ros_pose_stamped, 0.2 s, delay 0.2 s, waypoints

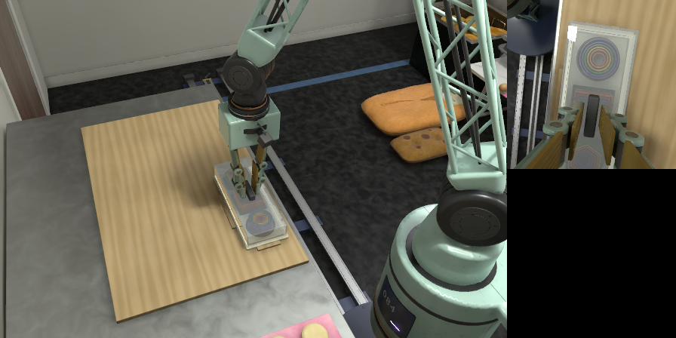R 391 -337 87, 0 0 -100, 100 0 0, 25. Base. Camera 683 443 925, -27 -68 -68, -93 35 1
pose: {position: {x: 0.3913, y: -0.3370, z: 0.0874}, orientation: {x: -0.707, y: -0.708, z: 0.000, w: 0.000}}
gripper: {position: 0.0253}
base: {forward: 0.0000, left: 0.0000, turn_left: 0.000}

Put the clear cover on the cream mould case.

pose: {position: {x: 0.3921, y: -0.3373, z: 0.1428}, orientation: {x: -0.706, y: -0.708, z: 0.001, w: -0.001}}
gripper: {position: 0.0801}
base: {forward: 0.0000, left: 0.0004, turn_left: 0.000}
